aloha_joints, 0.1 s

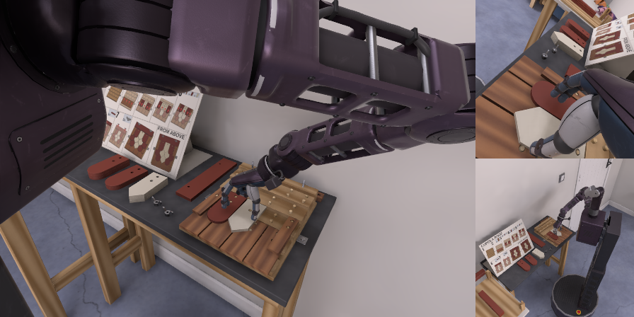R joints 66 76 -110 112 107 -27 -52, 321 -225 66, -13 5 -99, 39 92 -1, 63, tips 12 1 104, 20 77 106, 5 78 105, -8 33 55, -18 33 50. Torso joints 768. Base. Camera -153 -272 475, 86 11 -50, 16 -98 6
[1.149, 1.320, -1.922, 1.959, 1.869, -0.467, -0.912, 0.79, 0.012, 0.001, 0.104, 0.020, 0.077, 0.106, 0.005, 0.078, 0.105, -0.008, 0.033, 0.055, -0.018, 0.033, 0.050, 0.768, 0.000, 0.000, 0.000]

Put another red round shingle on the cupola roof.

[1.216, 1.229, -1.976, 2.009, 1.651, -0.427, -0.621, 0.79, 0.013, 0.001, 0.104, 0.020, 0.077, 0.106, 0.006, 0.077, 0.105, -0.008, 0.033, 0.055, -0.017, 0.033, 0.050, 0.768, 0.000, 0.000, 0.000]
